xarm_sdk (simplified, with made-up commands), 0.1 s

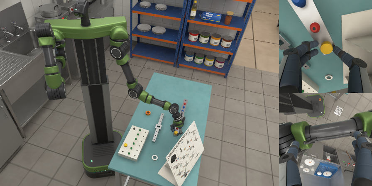R 253 -201 1659, 0 0 -100, 100 0 0, 126, tips 0 -75 146, 12 74 147, -12 74 147. L 407 639 947, -1 -2 -100, 89 46 -2, 33, tips 0 26 146, 12 -25 146, -12 -24 146. Base. Camera 1488 93 2451, -72 15 -68, 17 98 3
right.set_servo_cartesian([253.3, -201.2, 1658.6, -179.9, 0.1, 90.0])
right.set_gripper_position(850)
right.move_thumb(0.0, -74.9, 145.6)
right.move_index(11.5, 73.6, 146.7)
right.move_middle(-11.5, 73.6, 146.7)
left.set_servo_cartesian([406.9, 638.8, 947.4, -179.0, 0.7, 117.1])
left.set_gripper_position(224)
left.move_thumb(0.0, 25.7, 145.5)
left.move_index(11.5, -24.7, 146.3)
left.move_middle(-11.5, -24.4, 146.1)
base.move(0.0, 0.0, 0.0)

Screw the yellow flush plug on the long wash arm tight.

right.set_servo_cartesian([253.2, -201.2, 1658.6, -179.9, 0.1, 90.0])
left.set_servo_cartesian([408.8, 639.9, 948.4, -179.9, -0.1, 130.2])
left.set_gripper_position(169)
left.move_thumb(0.0, 22.0, 145.5)
left.move_index(11.5, -20.7, 146.3)
left.move_middle(-11.5, -20.5, 146.1)
base.move(0.0, 0.3, 0.0)
